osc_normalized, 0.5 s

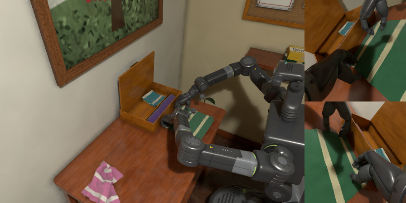R 588 -192 16, 0 4 -100, 82 57 2, 23, tips 15 28 125, 21 66 126, 4 66 125, -13 67 122, -27 68 109. L 590 -13 16, -1 -4 -100, -82 57 -2, 35, tips 15 -22 124, 21 -72 125, 4 -72 125, -13 -72 122, -27 -74 110. Camera 237 894 982, 37 -69 -62, -88 -47 0

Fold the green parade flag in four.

[0.002, -0.093, -0.002, 0.000, 0.000, 0.000, 0.50, 0.001, -0.001, 0.002, 0.000, 0.000, 0.000, 0.000, 0.000, 0.000, 0.000, 0.000, 0.000, 0.000, 0.000, 0.000, 0.011, 0.096, -0.003, 0.000, 0.000, 0.000, 0.26, 0.000, 0.000, 0.000, 0.000, 0.000, 0.000, 0.000, 0.000, 0.000, 0.000, 0.000, 0.000, 0.000, 0.000, 0.000]
